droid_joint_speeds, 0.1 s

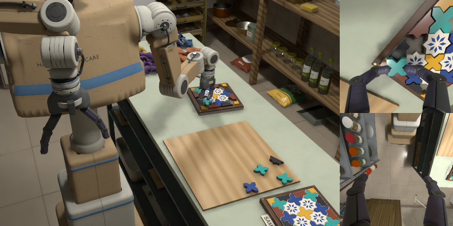R joints 130 -3 -110 72 -83 44 70, 401 -83 1239, 0 0 -100, 0 100 0, 126, tips 0 -74 146, 0 74 147. L joints -3 10 130 88 -27 -99 -157, -155 575 837, 0 0 -100, -59 81 0, 27, tips 0 23 130, 0 -20 130. Torso joints 632. Base. Camera 1169 -164 1843, -75 32 -58, 39 92 0

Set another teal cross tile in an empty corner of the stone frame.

[0.00, 0.00, 0.00, 0.00, 0.00, 0.00, 0.00, 0.00, 0.000, 0.000, 0.000, 0.000, 0.000, 0.000, 0.00, -0.02, -0.02, -0.02, 0.00, 0.04, 0.01, 0.91, 0.000, 0.000, 0.000, 0.000, 0.000, 0.000, 0.000, 0.000, 0.000, 0.00]
